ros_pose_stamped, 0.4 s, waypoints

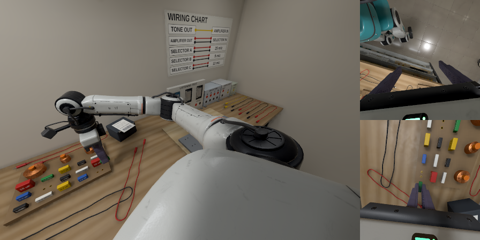R 536 -231 936, 0 -1 -100, 89 -46 0, 11. L 271 331 1143, 0 0 -100, 0 100 0, 128. Base. Head -64 35. Camera 109 -79 1358, 36 -74 -57, -90 -44 0
right_pose: {position: {x: 0.5356, y: -0.2310, z: 0.9356}, orientation: {x: 0.854, y: 0.520, z: -0.003, w: 0.002}}
right_gripper: {position: 0.0107}
left_pose: {position: {x: 0.2706, y: 0.3306, z: 1.1425}, orientation: {x: 0.000, y: 1.000, z: 0.000, w: 0.000}}
left_gripper: {position: 0.1280}
base: {forward: 0.0000, left: 0.0000, turn_left: 0.000}
head: {pan: -1.121, tilt: 0.607}

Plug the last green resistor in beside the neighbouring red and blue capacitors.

right_pose: {position: {x: 0.5398, y: -0.2267, z: 0.9169}, orientation: {x: 0.854, y: 0.520, z: 0.001, w: 0.001}}
right_gripper: {position: 0.0000}
left_pose: {position: {x: 0.2703, y: 0.3303, z: 1.1428}, orientation: {x: 0.000, y: 1.000, z: 0.000, w: 0.000}}
base: {forward: -0.0001, left: 0.0000, turn_left: 0.000}
head: {pan: -1.119, tilt: 0.607}
